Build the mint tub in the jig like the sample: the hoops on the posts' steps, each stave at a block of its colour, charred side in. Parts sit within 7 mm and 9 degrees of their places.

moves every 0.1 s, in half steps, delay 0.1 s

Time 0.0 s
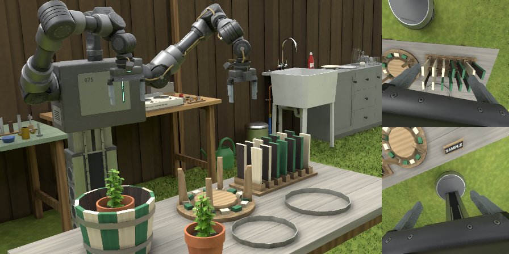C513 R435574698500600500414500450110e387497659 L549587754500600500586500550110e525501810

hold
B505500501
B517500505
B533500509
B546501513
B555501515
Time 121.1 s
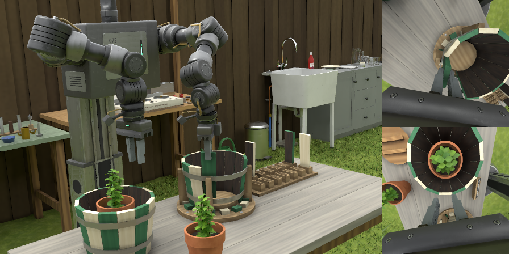C513 R451605605501600500425501566030e401508581 L507618644502599513522487597011e513517688

L500542503
L500534503500500500500
L500528503
L501518502
L501508502
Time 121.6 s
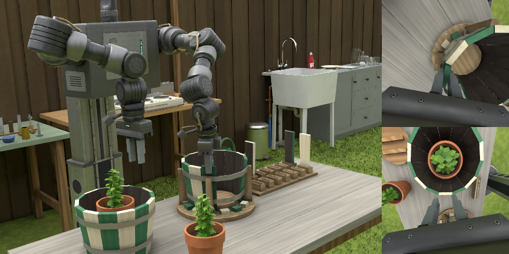C513 R451605605501600500425501566030e401508581 L507629644503599514522486597011e511525687

hold
hold
L498500501500500500513
hold
hold
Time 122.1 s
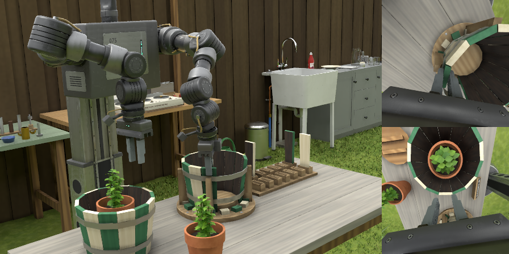C513 R451605605501600500425501566030e401508581 L507630644503599513521486597011e511526687

L500500500
hold
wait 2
L499476498
L500450497500498500503
L518430511499488498500
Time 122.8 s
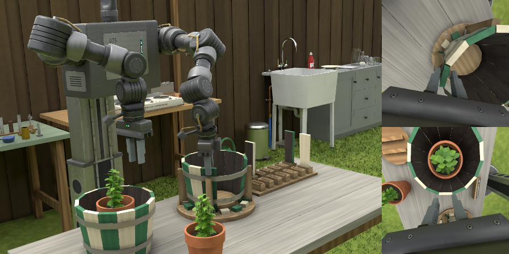C513 R451605605501600500425501566030e401508581 L507628644503599513521486597024e511525687

L539434535499474498504
L568454564496458495500
L587478585496446495500
L598494596495438494500
L599498598495438494500
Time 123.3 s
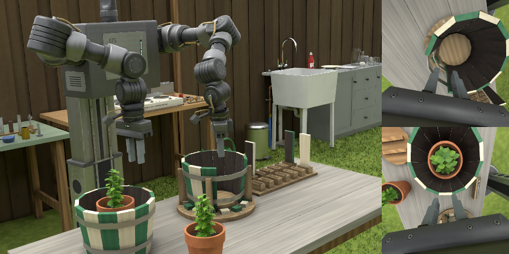C513 R451605605501600500425501566030e401509581 L520616657503599512491488599028e527514697

L598500596495438494500
L597500595495438494500
L594500594496438495500
L597500595496438495503
L597500595495438496500
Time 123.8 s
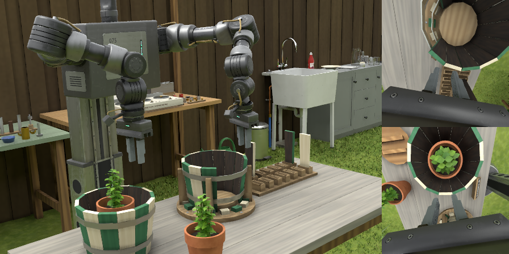C513 R451605605501600500425501566030e401508581 L544616680502600509442494581028e548514722

L597500595495438496500e546498606
L595500596496438495500
L596500593496438495500
L596500593496438495500
L598500596496436498500
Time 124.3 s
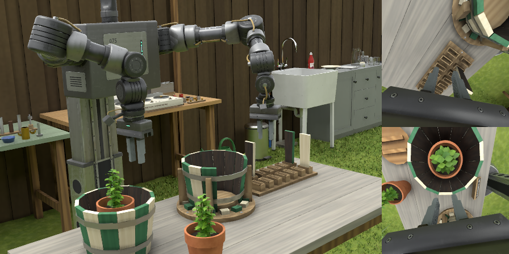C513 R451605605501600500425501566030e401509581 L567616703502600506409499541031e559514748

L598500596496436498500
L598500596496438498500
L597500595496438498500
L597498595496438498503
L595498591496438498500
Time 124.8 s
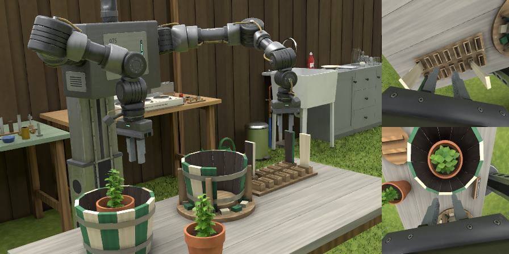C513 R451605605501600500425501566030e401509581 L591616727500600503401501488031e562517769

L597500592496438498500
L596506593497438500500
L592516588499442498500
L563542560499460498500
L532566529499480498500
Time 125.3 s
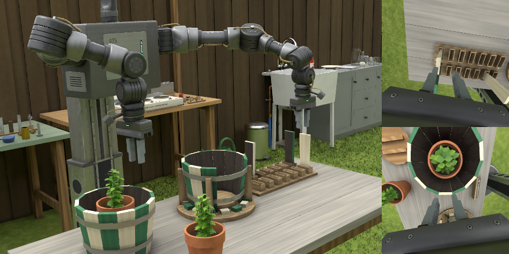C513 R451605605501600500425501566030e401509581 L613618750500600500419500441034e562523775

L506570505
L500558500
L499532498
L499514498
hold
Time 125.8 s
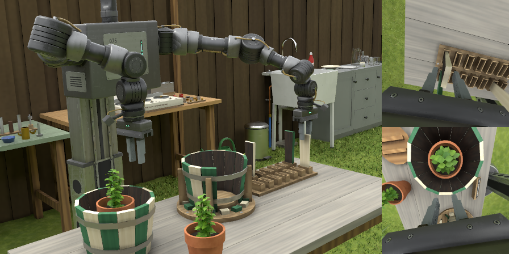C513 R451605605501600500425501566030e401509581 L615631752500600500422500437034e561534769

hold
hold
L500498500500500500466
hold
hold
hold
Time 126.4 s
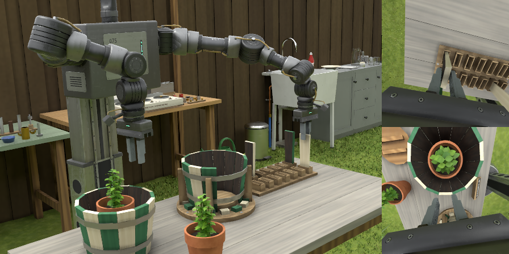C513 R451605605501600500425501566030e401509581 L615631751500600500422500437012e561534769

hold
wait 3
L500476500
L500448500
L500412500
L496386498
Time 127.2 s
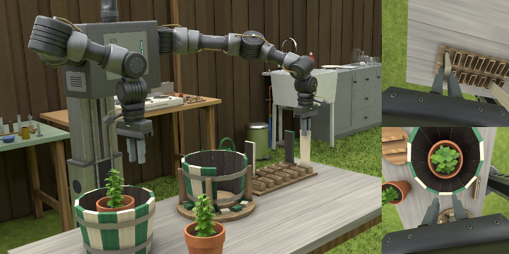C513 R451605605501600500425501566030e401509581 L615625751500600500422500438011e561531771

L488370491500496500500e499410531
L476368478501492502500e496410521
L454384452501486502500
L433404428501480502500e491434512
L417430410500474500500e493446498
